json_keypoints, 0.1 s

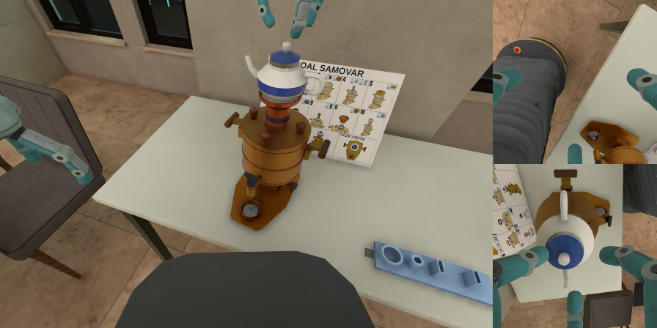R 528 -83 459, -2 1 -100, -52 85 2, 60, tips 0 -39 146, 32 19 147, -33 19 147. L 315 314 308, 0 -1 -100, 81 58 0, 118, tips 0 67 147, 58 -34 147, -58 -33 147. Base. Camera 105 1 570, 67 -1 -74, -2 -100 0
{"right": {"points": [531.0, -84.5, 579.1, 549.0, -117.2, 458.3, 507.4, -49.1, 460.0], "thumb": [0.0, -38.9, 146.4], "index": [32.2, 18.8, 146.9], "middle": [-32.6, 18.7, 146.6]}, "left": {"points": [314.7, 314.2, 428.4, 370.6, 353.8, 308.1, 258.6, 273.2, 308.7], "thumb": [0.0, 66.7, 146.8], "index": [58.1, -33.6, 146.8], "middle": [-58.1, -33.5, 146.9]}, "base": [0.0, 0.0, 0.000]}

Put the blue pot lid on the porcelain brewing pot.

{"right": {"points": [485.3, -97.5, 593.3, 513.4, -146.8, 471.9, 451.3, -45.3, 474.7], "thumb": [0.0, -57.9, 146.4], "index": [49.7, 28.1, 146.8], "middle": [-50.6, 28.7, 146.6]}, "left": {"points": [314.7, 313.5, 428.6, 370.9, 353.5, 308.3, 258.2, 272.4, 308.8], "thumb": [0.0, 67.3, 146.7], "index": [57.6, -33.3, 146.7], "middle": [-57.7, -33.4, 146.8]}, "base": [0.0, -0.1, 0.000]}
